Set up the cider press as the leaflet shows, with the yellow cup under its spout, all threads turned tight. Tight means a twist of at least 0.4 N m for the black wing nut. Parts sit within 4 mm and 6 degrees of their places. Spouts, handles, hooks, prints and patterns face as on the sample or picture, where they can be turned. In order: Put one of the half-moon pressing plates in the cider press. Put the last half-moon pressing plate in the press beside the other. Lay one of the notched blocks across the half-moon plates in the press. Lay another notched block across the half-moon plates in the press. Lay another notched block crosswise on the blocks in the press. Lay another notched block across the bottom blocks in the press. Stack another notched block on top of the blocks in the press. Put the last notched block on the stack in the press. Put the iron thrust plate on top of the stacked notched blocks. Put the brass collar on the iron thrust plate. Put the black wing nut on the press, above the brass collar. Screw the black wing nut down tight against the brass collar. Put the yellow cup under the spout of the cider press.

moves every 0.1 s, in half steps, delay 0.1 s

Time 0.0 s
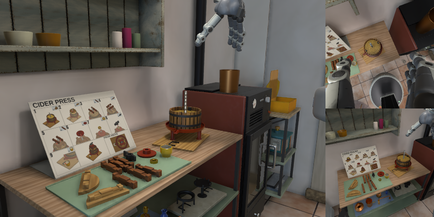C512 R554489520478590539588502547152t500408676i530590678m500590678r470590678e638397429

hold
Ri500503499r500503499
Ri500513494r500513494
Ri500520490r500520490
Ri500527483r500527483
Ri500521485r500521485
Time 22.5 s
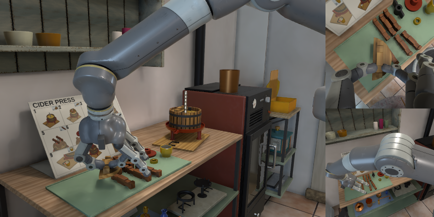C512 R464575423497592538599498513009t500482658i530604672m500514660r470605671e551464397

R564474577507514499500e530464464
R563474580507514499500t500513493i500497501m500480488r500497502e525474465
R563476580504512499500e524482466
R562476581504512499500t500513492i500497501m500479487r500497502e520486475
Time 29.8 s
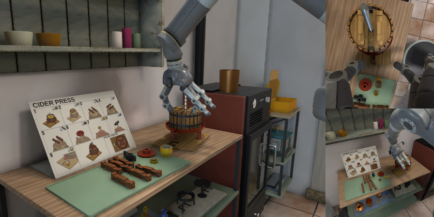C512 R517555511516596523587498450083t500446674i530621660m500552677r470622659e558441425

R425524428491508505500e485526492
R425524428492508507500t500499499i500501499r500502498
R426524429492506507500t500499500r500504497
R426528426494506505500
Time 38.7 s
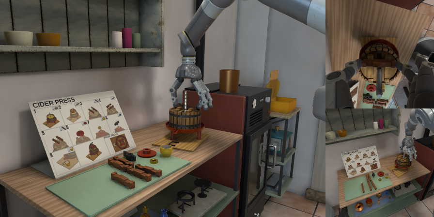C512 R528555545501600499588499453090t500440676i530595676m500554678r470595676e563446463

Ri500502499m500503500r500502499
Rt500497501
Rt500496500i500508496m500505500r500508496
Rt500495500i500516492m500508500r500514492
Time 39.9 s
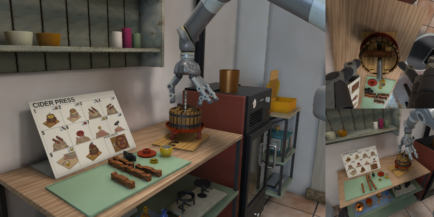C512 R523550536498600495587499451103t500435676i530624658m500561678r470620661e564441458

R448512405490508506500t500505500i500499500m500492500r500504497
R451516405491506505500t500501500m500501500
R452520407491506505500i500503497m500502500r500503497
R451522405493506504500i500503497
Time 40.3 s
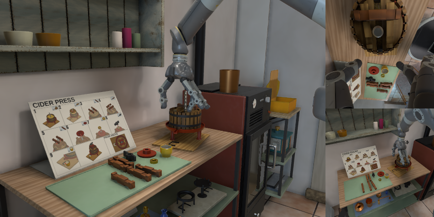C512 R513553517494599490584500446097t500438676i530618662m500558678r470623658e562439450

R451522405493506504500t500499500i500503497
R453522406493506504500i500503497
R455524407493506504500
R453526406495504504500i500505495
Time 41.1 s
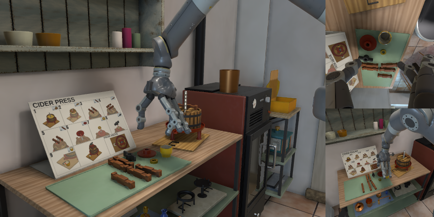C512 R492564475487597481579499439101t500437676i530618663m500561678r470625657e558441430

R455528404494504505500i500505496e489520454
R456530406494506505500i500505496
R456530406492506507500i500504496
R458530407492506507500i500503497
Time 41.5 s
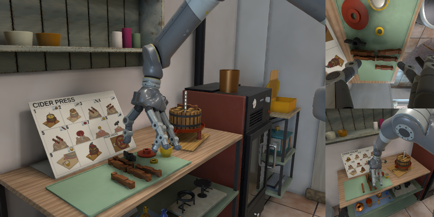C512 R482570454483596478577499436101t500437676i530622659m500561678r470625657e556445420

R460530410492506507500
R466528421491506508500
R475524440492506507500
R486514465497504505500
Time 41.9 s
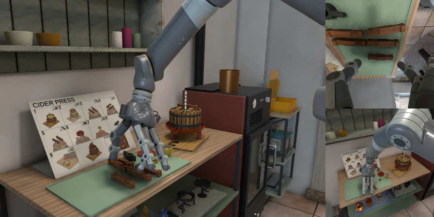C512 R473577435477593473574498432101t500437676i530624657m500561678r470625657e554450413

R494506484
R500502497498500501500
hold
hold
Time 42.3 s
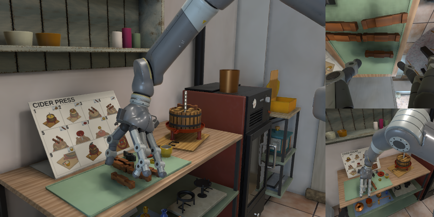C512 R472579431475593472573498431101t500437676i530625657m500561678r470625657e553451412

R500516500
R500532500501500502500t500504500m500496500
R501538502t500505500m500495500
R501532502
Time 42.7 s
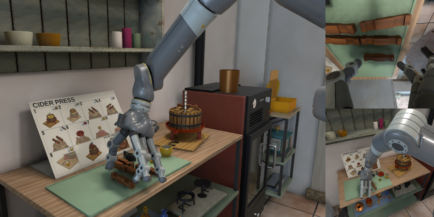C512 R472583431475593472573499431098t500438676i530625657m500559678r470625657e552453412

R501520502t500503500m500495500
R500506500t500502500m500495500
R500500500t500502500m500495500
Rt500501500
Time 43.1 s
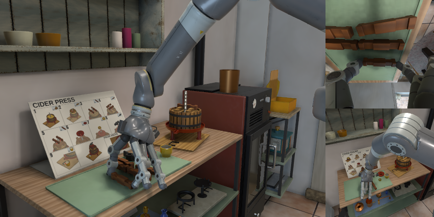C512 R472587432475593472573499431090t500441676i530625657m500554678r470625657e551456413

Rt500507500i500495504m500488499r500495504
Rt500513500i500493506m500480498r500493506
Rt500515499i500492506m500478497r500492506
R500498500t500518499i500492506m500476497r500492506
R500492500i500492506r500492506
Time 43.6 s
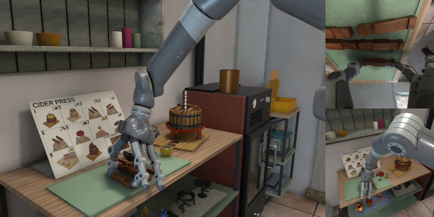C512 R472587432475593472573499431087t500442676i530618662m500552678r470618662e551456413

R500482500i500492505r500492505
R500470500i500492505r500492505
R500462500i500492505r500492505
R502460499i500492505r500492505
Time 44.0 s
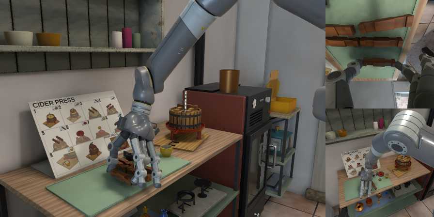C512 R472583432475593472573500431086t500442676i530608669m500552678r470608669e552453412

R500460500i500492505r500492505
R500476500i500492504r500492504
R500492500
hold
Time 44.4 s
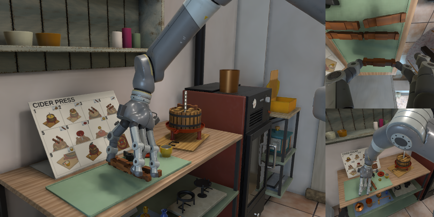C512 R472576432475593472573499431086t500442676i530599675m500552678r470599675e555449411

Ri500498501r500498501
R502498506
R511486525500498500500
R522474550500494500500
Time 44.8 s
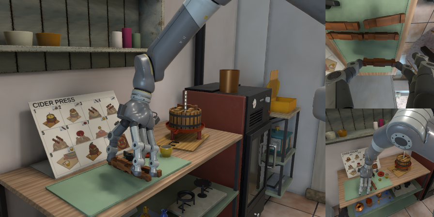C512 R472575433475593472573499432086t500443676i530595676m500552678r470595676e555448412

R531466573500492500500
R537466587500492500500
R541466591500492500500
R541466591498494501500
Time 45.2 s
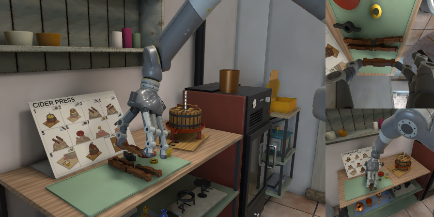C512 R480568449476593471577500436086t500442676i530595676m500552678r470595676e557443420

R542470593499494498500
R542472593499494498500
R544472591500494500500
R544472591500494500500
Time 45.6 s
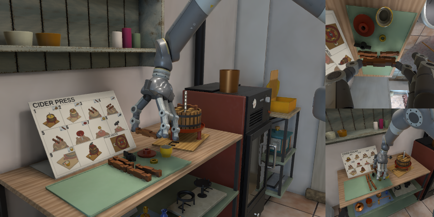C512 R489561470477592469580499440086t500443676i530595676m500552678r470595676e560439433

R544474591500494500500
R545476593500494500500
R545476593500494500500
R545476593502494499500
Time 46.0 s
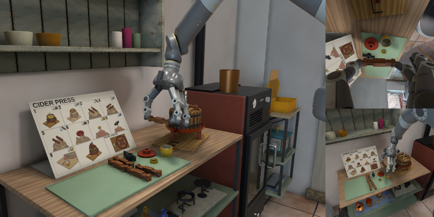C512 R499556490479592468582500443086t500443676i530595676m500552678r470595676e563437445

R547480592502494499500
R547482592500494500500
R547486592500494500500
R548488593500492500500
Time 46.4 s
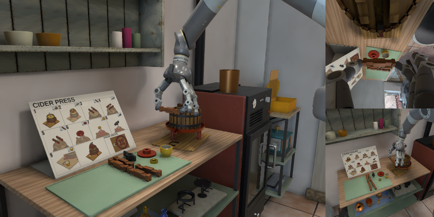C512 R510551511480593468585500448086t500443676i530595676m500552678r470595676e566438457

R547492589500492500500
R546496584500492500500
R539504567500494500500
R529508549500496500500
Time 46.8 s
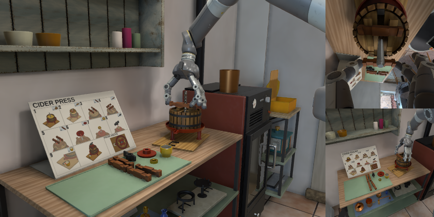C512 R520550530483593466588499453086t500443676i530595676m500552678r470595676e570443471

R515506524
hold
R500498500
hold
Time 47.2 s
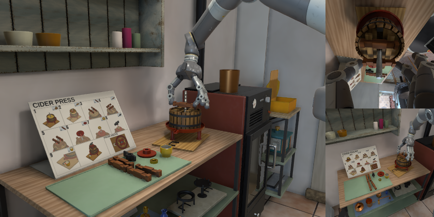C512 R523551534483592466589499454086t500443676i530595676m500552678r470595676e571446476

R500500500
R499504498502500499500
R500508497
R502512499
